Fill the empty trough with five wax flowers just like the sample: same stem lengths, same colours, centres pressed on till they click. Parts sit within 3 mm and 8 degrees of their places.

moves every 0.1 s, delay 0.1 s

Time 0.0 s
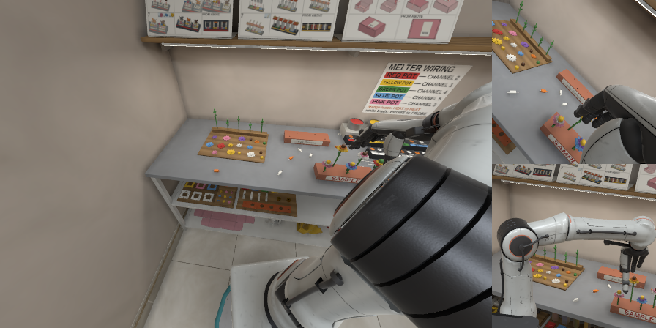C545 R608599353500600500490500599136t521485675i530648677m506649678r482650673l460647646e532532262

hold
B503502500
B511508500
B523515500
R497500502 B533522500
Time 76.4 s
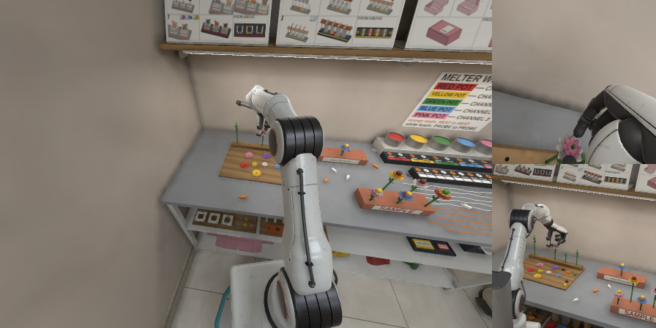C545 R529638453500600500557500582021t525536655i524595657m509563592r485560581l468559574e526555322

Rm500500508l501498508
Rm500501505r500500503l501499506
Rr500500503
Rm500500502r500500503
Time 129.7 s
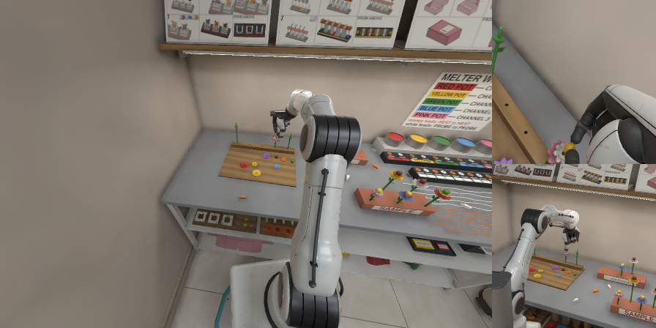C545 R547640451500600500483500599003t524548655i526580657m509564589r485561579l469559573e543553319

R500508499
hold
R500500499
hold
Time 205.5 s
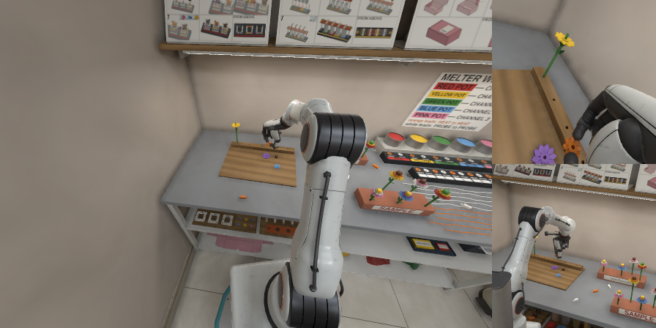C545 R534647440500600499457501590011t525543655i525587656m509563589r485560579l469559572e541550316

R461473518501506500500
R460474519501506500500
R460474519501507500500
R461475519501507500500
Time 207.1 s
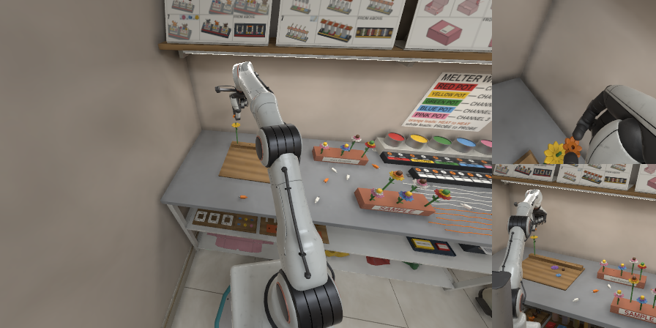C545 R488618463500600499481501598011t525543655i525587656m509563589r485560579l469559572e520565331

hold
R500508499
R499516499
R500517499
R501513499
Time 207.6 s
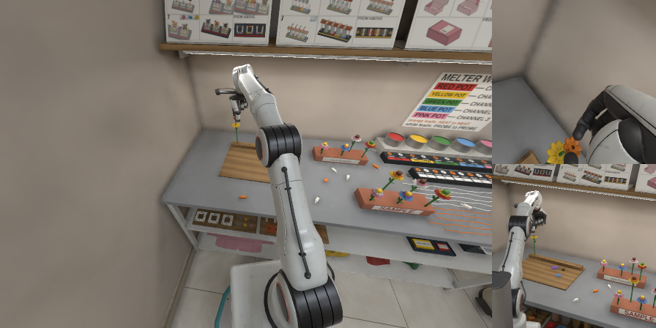C545 R488623463500600499481501598011t525543655i525587656m509563589r485560579l469559572e520565331

R501510499
R500508499
R501504499
hold
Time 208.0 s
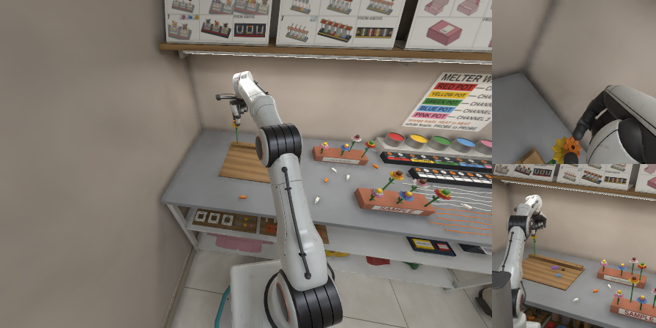C545 R487627463500600499481501598011t525543655i525587656m509563589r485560579l469559572e520565330

hold
hold
R500503499
R500506499
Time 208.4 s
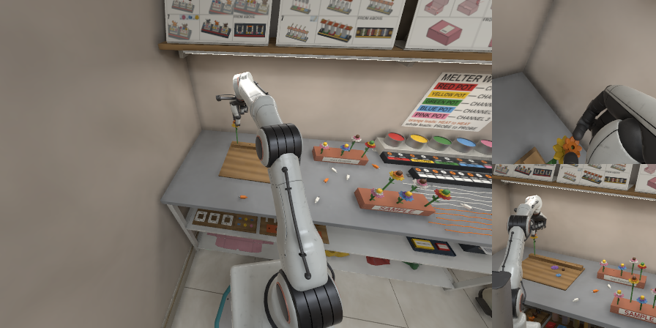C545 R488627463500600500481500598011t525543655i525587656m509563589r485560579l469559572e520565330

R501505499
hold
R501499499
hold
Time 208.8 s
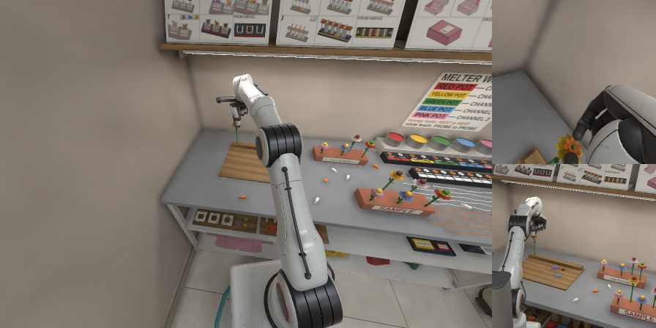C545 R488629463500600500481500598011t525543655i525587656m509563589r485560579l469559572e520565330

Rt500504499i500497499
Rt500501500i500499500
Rt500499500i500501500
Rt500498500i500501500
Rt500498500i500502500
Rt500497500i500503500
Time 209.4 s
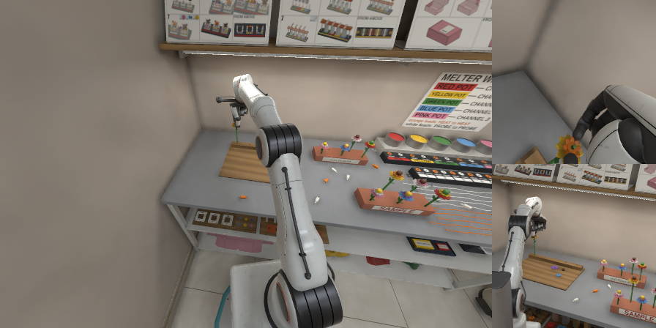C545 R488630463500600500481500598014t524541655i525588657m509563589r485560579l469559572e520565330

Rt500495500i499507500m500499503r500499502l500499502
Ri499507500m500499508r501496504l500500504
Rt499498500m500499508r500498508l500498504
Rm500500509r500499506l501497508
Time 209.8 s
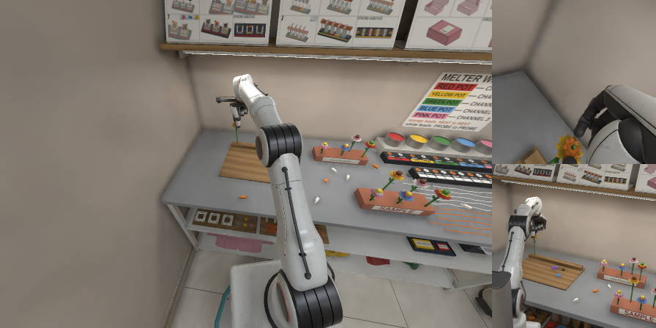C545 R488629463500600500481500598021t524536655i524595657m509562594r486558583l468559575e520565330

Rm500500508r500500504l501498505
Rm500500507r500500503l500500504
Rr500500503l501500502
Rm500500502r500500503l501500502
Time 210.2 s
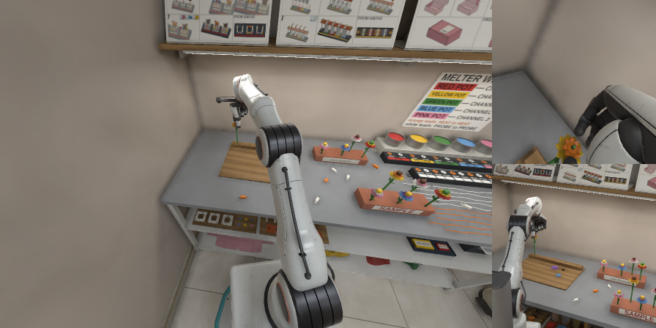C545 R488629463500600500481500598022t524536655i524596657m509562604r486557589l469557581e520565330

Rr500500503l501500502
Rr500500503l500500502
R501497499r500500503l500499502
R501487499
R502477499
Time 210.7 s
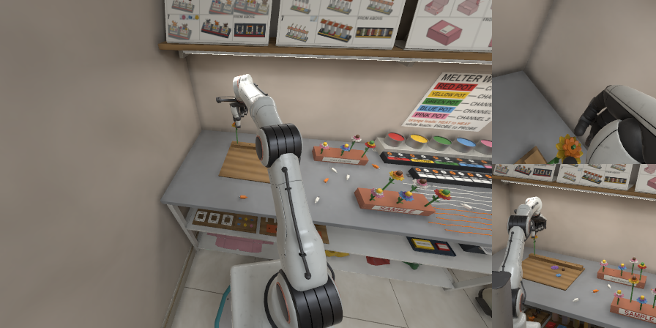C545 R488629463500600499481501598021t524536655i524597657m509562605r486557593l469556585e520565330

R508479496500498500500l501500500
R516489493500496500500
R527504489500494500500
R536516485500491500500
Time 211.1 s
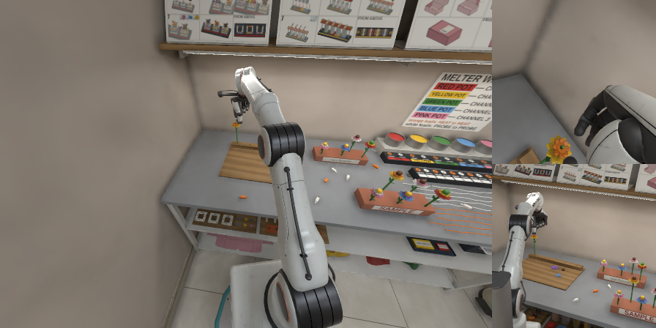C545 R491622462500600500479500598021t524536655i524597657m509562605r486557594l470556585e522563329

R542524482500489501500
R543525481500488501500
R544525479499488500500
R544525479499488500500
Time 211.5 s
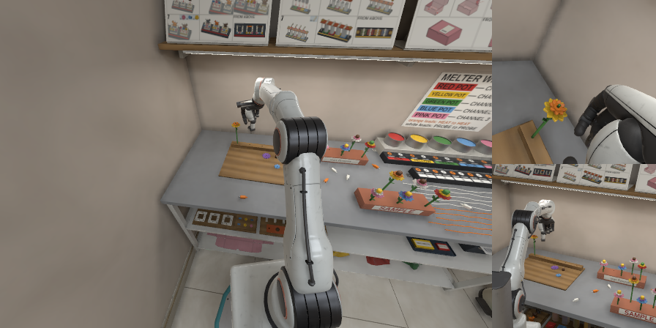C545 R507631455500600501463500593021t524536655i524597657m509562605r486557594l470556585e530556323

R544526480500488501500
R543527480499488501500
R543526480499488500500
R542526480499488500500
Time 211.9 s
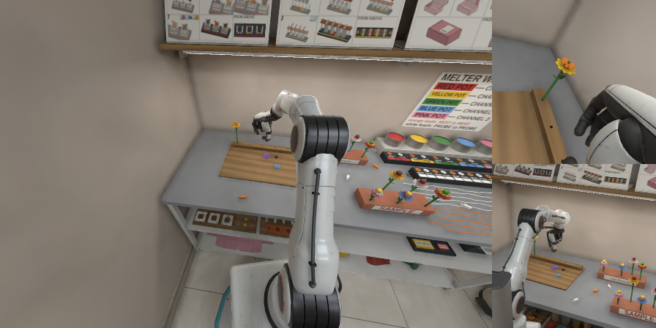C545 R526643446500600501447499585021t523536655i524597657m509562605r486557594l470556585e539553321

R543526480499488500500
R540525482499489500500
R532521485499491500500
R523517489499494500500
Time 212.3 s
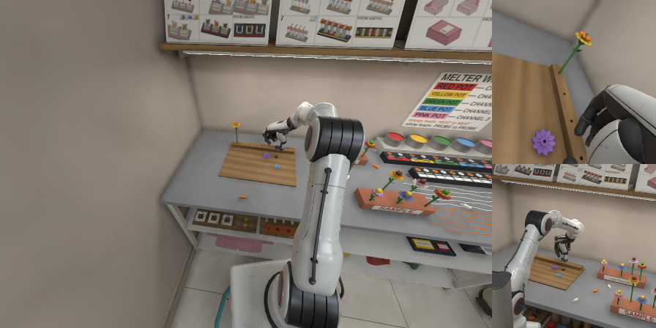C545 R543654438500600501432499574021t523536655i524597657m509562605r486557594l470556585e547556322

R511509494499497500500
hold
hold
hold
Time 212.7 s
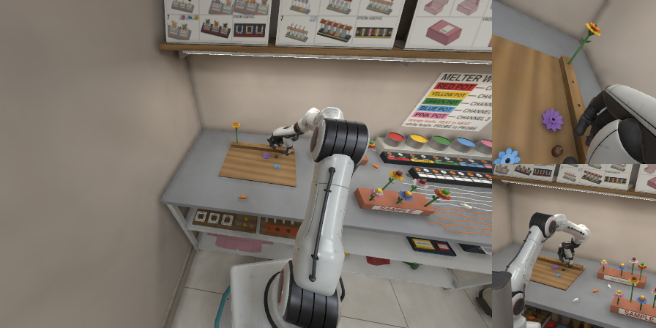C545 R550659435499600501428499570021t523536655i524597657m509562605r486557594l470556585e551558323

hold
hold
R497505497t500501500i500499500
R495511495t501503499i501497499m500500499r500500499l500500499
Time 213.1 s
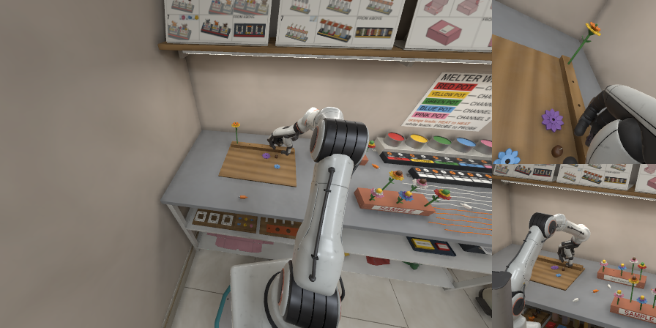C545 R549660435500600500428500570021t523537655i524596657m509562605r486557594l470556585e551558323

R495515496t500502500i500497500m500500501r500499500l500499500
R498515498i500498499l500500499
R500514499t500503499i500497499m500500498r500500498l500500498
R500511498t500499500i500499500m499500500r500501500l500501500
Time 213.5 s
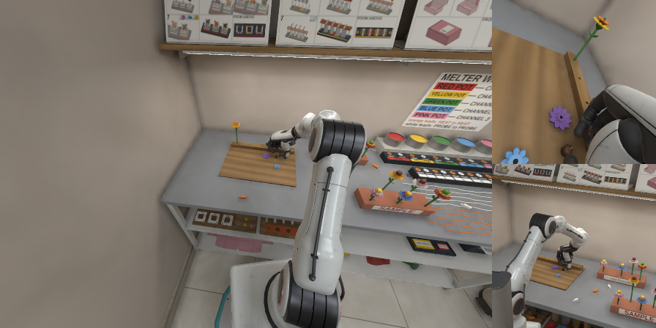C545 R548666434500600500428500570018t524539655i524594656m509562605r486557594l470555584e550558324

Rt500501500i500498500m500500499r500501499
R500500499i500500501m500500502r500500501
Ri500498500m500500501l501500500
Rt501504499i501496499m500500497r500500498l501500498
Rt500503500i500497500m500500501r500500501l500499500
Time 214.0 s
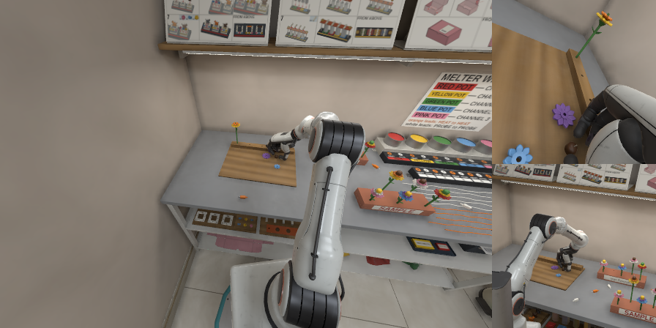C545 R548668434500600500428500570016t524540655i524592657m509562605r486557593l470556584e551559325

Rt500504500i500495500m500500501
Rt500503501i500496501
Rt500503500i500495500
Rt500503500i500495500
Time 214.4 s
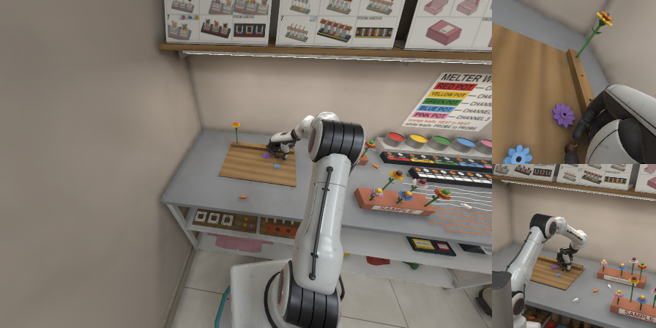C545 R548668434500600500428500570009t524544655i525588657m509561605r486557594l469555584e551559325

Rt500503500i501494500
Rt500503500i501495500
Rt500504500i501494500
Rt500504500i500494500
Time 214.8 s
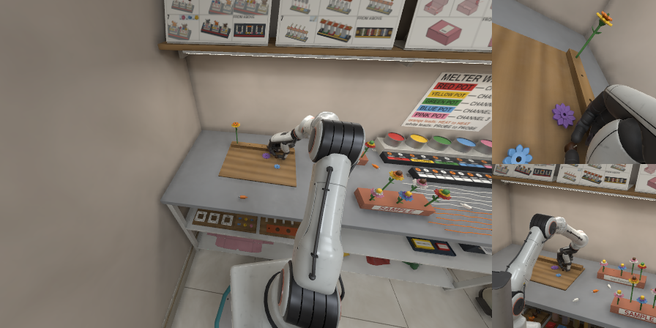C545 R548668434500600500428500570003t524547655i526581657m509561605r486557594l469555584e551559325

Rt500501499i500498499
Rt501504497i501496496m500500497r500500497l501501498
Rt501507496i501493495m500499495r500500496l501501496
Ri501493496r500500496
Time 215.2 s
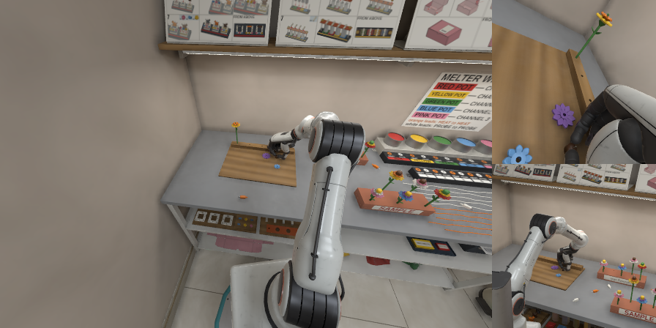C545 R548668434500600500428500570002t524547655i526580657m509562605r486557594l469555584e551559325

Rt501509497i501492497m500500495r500500496l501501496
Rt501507498i501494498m500500495r500500496l501501497
Rt501505498i501496498r500500496l501501497
Rm500500496r500501496l500501497
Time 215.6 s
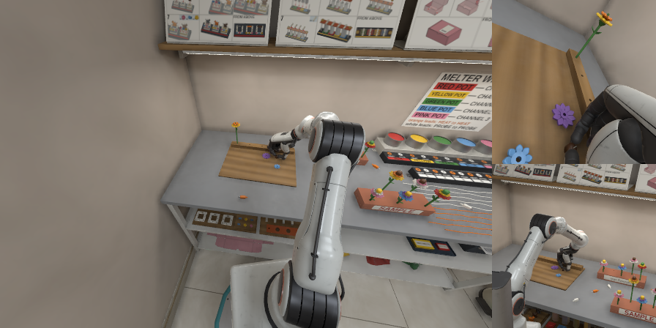C545 R548668434500600500428500570002t524547655i526580657m509561598r486557588l470557579e551559325

R500498499t500504498m500501497r499501496l500501497
R499488500m500501497
R496476501500502500500m500502498r499502498
R487470505500506500500t500505498
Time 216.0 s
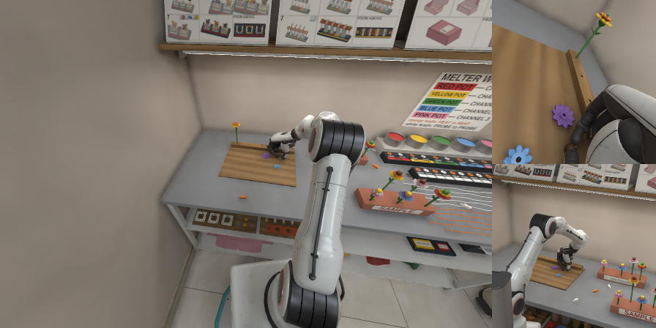C545 R548666434500600500428500570002t524547655i526580657m509562594r486558584l470558575e550559324

R477471510500510500500r500502499
R467473515500513499500i501495498m500500499r500502498l500501499
R462474516500516499500t501506497i501494497m500500498l500501498
R461472517501517500500t501507497r499501497
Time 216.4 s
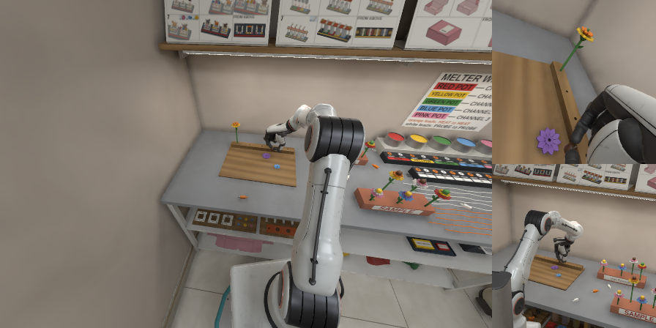C545 R539654438500600500439500579003t524547655i526580657m509563592r486560582l469558575e545554321

R462469517501517500500t501508496i501493496m500501498
R461469517501517499500t501509496i501492496l500500499
R460470518501517499500r500501499
R460470518501517500500m500500499
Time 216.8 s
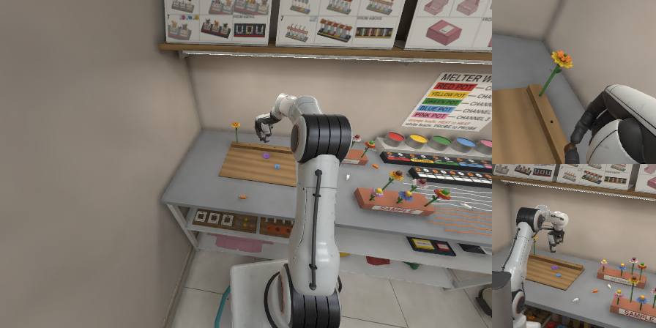C545 R522642446500600499461501592003t524547655i526580657m509564590r485560580l469559573e536551318

R461470518501517500500
R461471517501516499500
R460471517501516499500
R462472517501516499500
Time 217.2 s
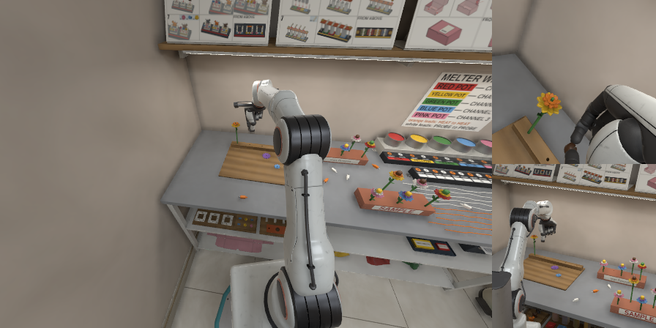C545 R503628455500600499489501599003t524547655i526580657m509564589r486561579l468559572e525555322

R466474515501516499500
R473481512501512499500
R481487508500508500500
R490493504500505500500
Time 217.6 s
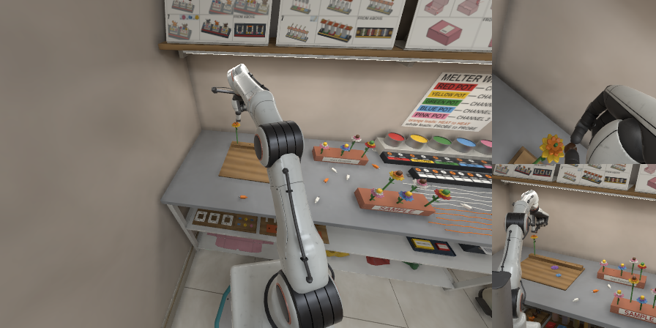C545 R491619461500600500509500600003t524547655i526580657m509564589r486561579l468559572e518562328

R495496502
R498498501500501500500
R500499500t501508497i502493497
Rt501505498i501495498
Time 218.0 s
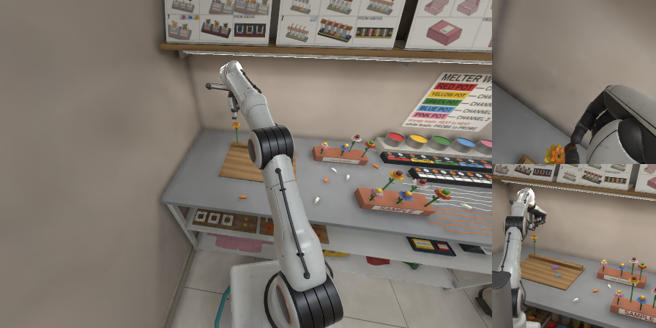C545 R487617463500600500514500599003t524547655i526580657m509564589r486561579l468559572e515567331

Ri501496498m500500501r500500501l501500501
Rm500499502
Rm500499503r500499502l501499502
hold
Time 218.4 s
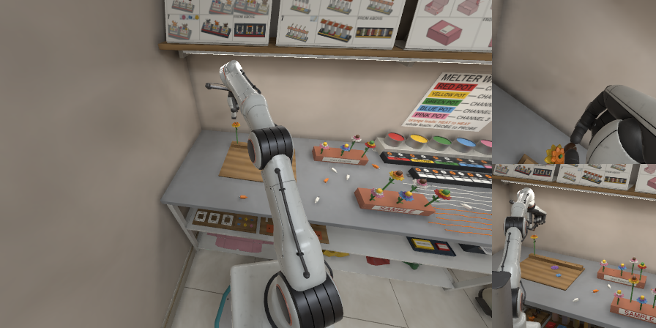C545 R487617463500600500514500599003t525547655i526580657m509564590r486561580l469559573e515567331

hold
hold
R502506499
R503514499
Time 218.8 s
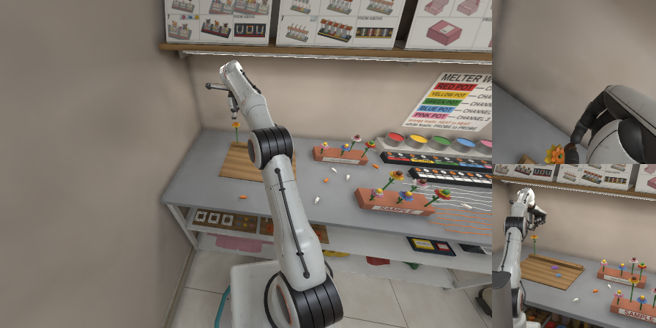C545 R487618463500600500514500599003t525547655i526580657m509563592r486560582l469558574e515567331

R503516499
R502512499
R501509498
R501507498
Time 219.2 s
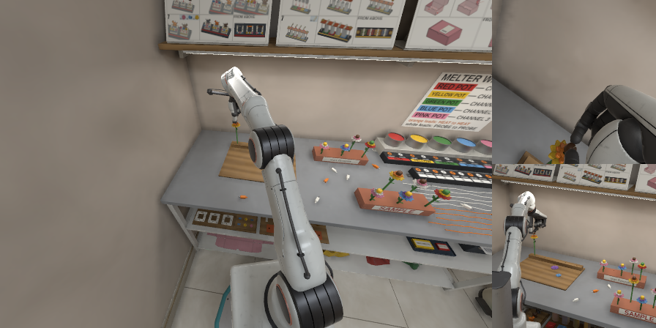C545 R488624463500600500514500599003t525547655i526580657m509563592r486560582l469558574e515566330

R501503499
hold
R501499499
hold
Ri501495498m500500501r500500501
R501501499t500508497i501493497m500501500r500500499
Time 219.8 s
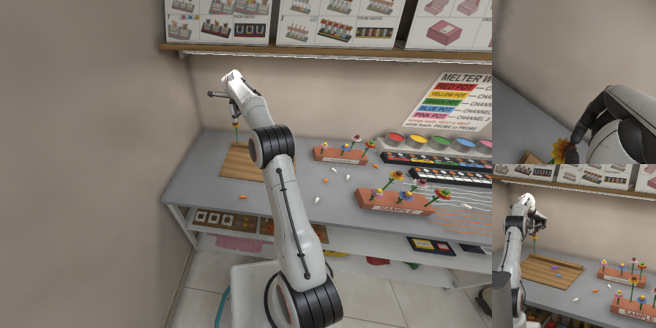C545 R488626463500600500514500599003t525547655i526580657m509563592r486560582l469558574e515566330

R501504499t500508496m500501498r500501498l501501499
R501507499t500509496i501492496
R501510499i502491496m500500498l500501498
R501512499t501511496i502489495
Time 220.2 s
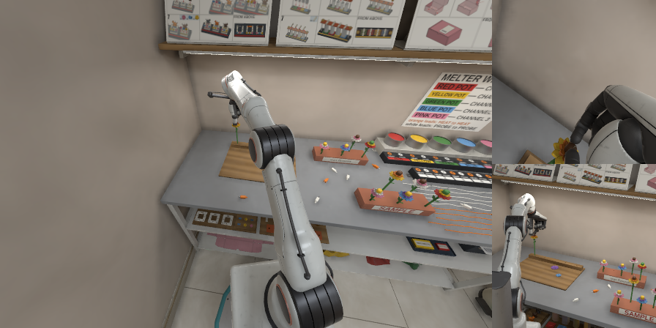C545 R488626464500600500514500599003t524548655i526580657m509564590r486561581l469559573e516565330

R501514498t502513495i502488494m500500499
R501513498t502514495i502487494r499501499
R501512498t502515494i502485493
R501509498t502517493i503484492
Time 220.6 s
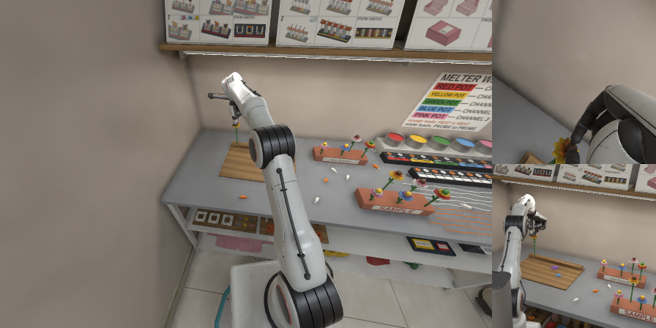C545 R488627464500600501514499599003t524547654i526580657m509564589r486561580l468559572e515565330

R501505498
R501501498
R501498499
R500498499
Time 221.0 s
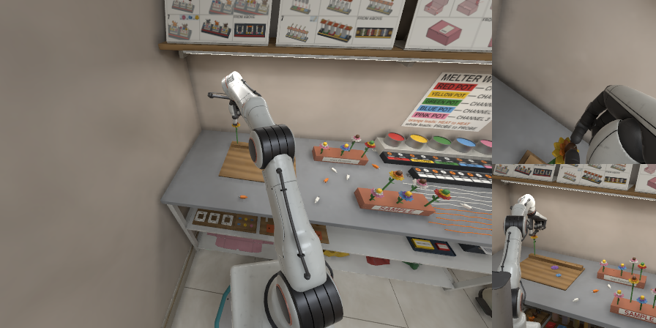C545 R488627463500600500514500599003t524547655i526580657m509564589r485561579l468559572e516566330

hold
R501498498
hold
hold
